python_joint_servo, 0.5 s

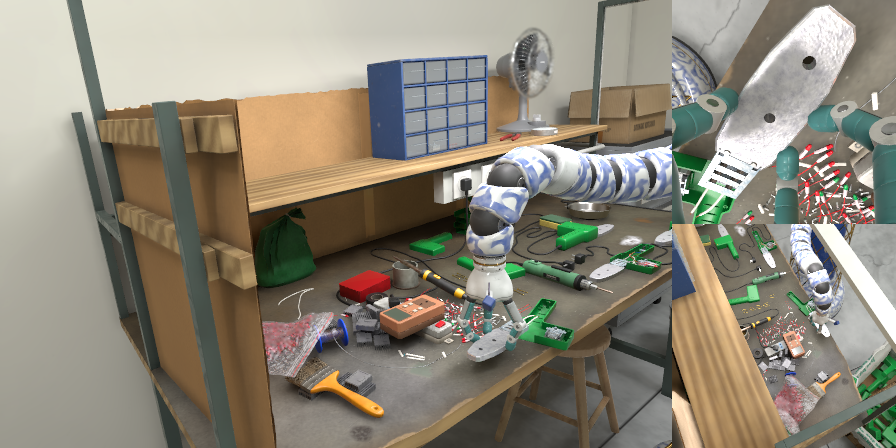R joints -81 13 36 12 51 -36 78, 677 202 56, 0 0 -100, 79 -61 0, 48, tips 0 -44 147, 20 16 144, -21 15 144. Torso joints 559. Camera 795 1071 555, 19 -94 -27, -98 -17 -9
arm.servo_j([-1.421, 0.230, 0.633, 0.215, 0.893, -0.635, 1.363])
arm.gripper.move(0.048)
arm.move_thumb(0.000, -0.044, 0.147)
arm.move_index(0.020, 0.016, 0.144)
arm.move_middle(-0.021, 0.015, 0.144)
torso.move(0.559)

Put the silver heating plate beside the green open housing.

arm.servo_j([-1.178, 0.179, 0.595, 0.327, 1.097, -0.670, 1.400])
arm.gripper.move(0.032)
arm.move_thumb(0.000, -0.012, 0.137)
arm.move_index(0.019, -0.006, 0.138)
arm.move_middle(-0.021, -0.005, 0.140)
torso.move(0.558)
